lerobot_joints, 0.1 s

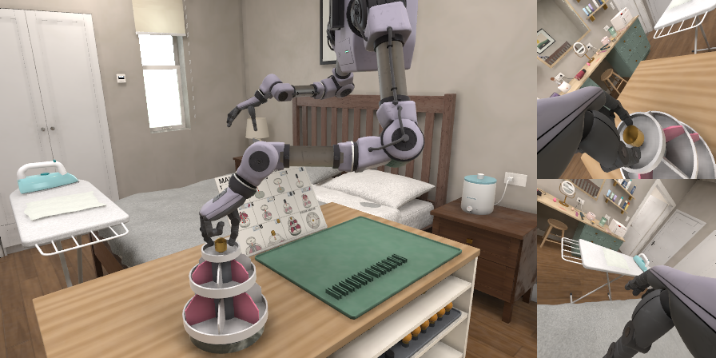R joints -23 54 126 19 -51 44, 438 -412 404, 19 2 -98, 98 -7 19, 96, tips 15 -12 123, 26 105 124, 5 106 125, -16 106 122, -40 102 103. L joints -8 25 101 20 -56 9, 444 407 238, -1 -1 -100, -100 -5 1, 20, tips 15 -22 124, 23 -71 126, 5 -43 73, -11 -40 65, -27 -38 58. Torso joints 737. Base. Camera 318 1201 603, 1 -96 -26, -100 0 -4
{"right_j1.pos": -22.7, "right_j2.pos": 54.4, "right_j3.pos": 126.1, "right_j4.pos": 19.0, "right_j5.pos": -50.8, "right_j6.pos": 43.9, "right_grip.pos": 100, "right_thumb_x.pos": 15.0, "right_thumb_y.pos": -12.1, "right_thumb_z.pos": 123.1, "right_index_x.pos": 25.9, "right_index_y.pos": 105.4, "right_index_z.pos": 124.4, "right_middle_x.pos": 5.0, "right_middle_y.pos": 106.3, "right_middle_z.pos": 125.3, "right_ring_x.pos": -16.1, "right_ring_y.pos": 106.2, "right_ring_z.pos": 121.7, "right_little_x.pos": -39.7, "right_little_y.pos": 102.0, "right_little_z.pos": 103.2, "left_j1.pos": -8.0, "left_j2.pos": 24.9, "left_j3.pos": 100.9, "left_j4.pos": 19.9, "left_j5.pos": -55.7, "left_j6.pos": 8.9, "left_grip.pos": 21, "left_thumb_x.pos": 15.1, "left_thumb_y.pos": -22.1, "left_thumb_z.pos": 124.3, "left_index_x.pos": 22.6, "left_index_y.pos": -70.7, "left_index_z.pos": 125.9, "left_middle_x.pos": 5.0, "left_middle_y.pos": -43.3, "left_middle_z.pos": 72.7, "left_ring_x.pos": -11.3, "left_ring_y.pos": -39.7, "left_ring_z.pos": 64.8, "left_little_x.pos": -27.1, "left_little_y.pos": -37.6, "left_little_z.pos": 58.4, "t1.pos": 737.1, "forward.pos": 0.0, "left.pos": 0.0, "turn_left.pos": 0.0}

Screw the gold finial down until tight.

{"right_j1.pos": -22.6, "right_j2.pos": 54.2, "right_j3.pos": 126.1, "right_j4.pos": 19.1, "right_j5.pos": -50.9, "right_j6.pos": 43.7, "right_grip.pos": 100, "right_thumb_x.pos": 15.0, "right_thumb_y.pos": -12.0, "right_thumb_z.pos": 123.1, "right_index_x.pos": 25.9, "right_index_y.pos": 105.4, "right_index_z.pos": 124.4, "right_middle_x.pos": 5.0, "right_middle_y.pos": 106.3, "right_middle_z.pos": 125.3, "right_ring_x.pos": -16.1, "right_ring_y.pos": 106.2, "right_ring_z.pos": 121.8, "right_little_x.pos": -39.7, "right_little_y.pos": 102.0, "right_little_z.pos": 103.2, "left_j1.pos": -6.0, "left_j2.pos": 15.1, "left_j3.pos": 98.9, "left_j4.pos": -6.5, "left_j5.pos": -62.3, "left_j6.pos": 38.0, "left_grip.pos": 21, "left_thumb_x.pos": 15.2, "left_thumb_y.pos": -22.3, "left_thumb_z.pos": 124.2, "left_index_x.pos": 22.2, "left_index_y.pos": -70.2, "left_index_z.pos": 125.8, "left_middle_x.pos": 5.0, "left_middle_y.pos": -43.6, "left_middle_z.pos": 74.1, "left_ring_x.pos": -11.3, "left_ring_y.pos": -39.8, "left_ring_z.pos": 66.1, "left_little_x.pos": -27.4, "left_little_y.pos": -37.6, "left_little_z.pos": 58.6, "t1.pos": 737.2, "forward.pos": 0.0, "left.pos": 0.0, "turn_left.pos": 0.0}
